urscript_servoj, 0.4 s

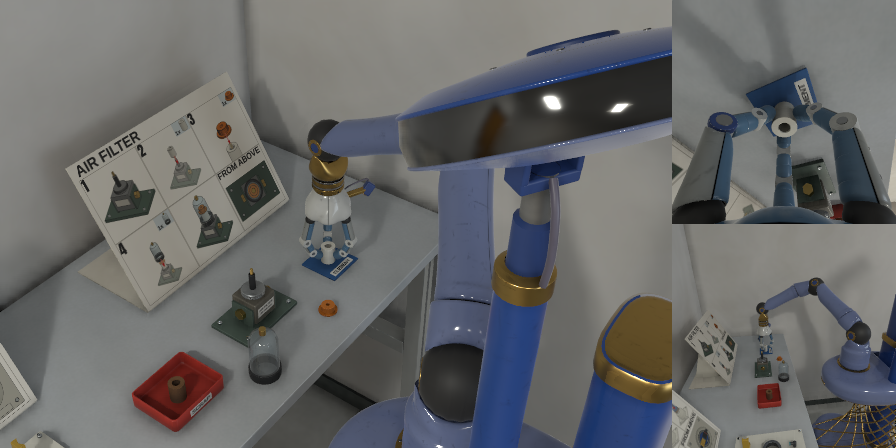R joints 64 54 49 84 -43 63 -134, 505 -297 32, 0 1 -100, -61 80 1, 23, tips 0 -19 146, 18 10 145, -17 9 146. Torso joints 459. Base. Camera -275 736 1138, 46 -63 -63, -81 -59 0
servoj([1.1193, 0.9373, 0.8623, 1.4674, -0.7448, 1.0918, -2.3309])
rq_move(213)
set_thumb([0.000, -0.019, 0.146])
set_index([0.018, 0.010, 0.145])
set_middle([-0.017, 0.009, 0.146])
set_torso([0.459])
set_base([0.000, 0.000, 0.0000])

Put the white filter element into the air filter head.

servoj([1.1287, 0.8911, 0.8896, 1.4456, -0.7074, 1.1510, -2.3523])
rq_move(239)
set_thumb([0.000, -0.013, 0.143])
set_index([0.009, 0.005, 0.141])
set_middle([-0.007, 0.004, 0.141])
